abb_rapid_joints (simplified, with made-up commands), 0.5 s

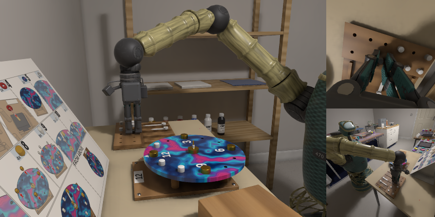R joints 139 21 38 86 -40 -73 40, 809 -139 38, -1 -1 -100, -9 -100 1, 17. Torso joints 246. Camera 889 598 284, -23 -94 -25, -97 24 -2
MoveAbsJ [139.1,20.8,37.7,86.2,-40.1,-72.7,40.4], v10, fine, tool0;
g_MoveTo 17.2;
Set_torso [246.3];

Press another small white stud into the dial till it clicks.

MoveAbsJ [139.0,20.8,37.6,86.5,-40.2,-72.3,40.5], v10, fine, tool0;
g_MoveTo 6.2;
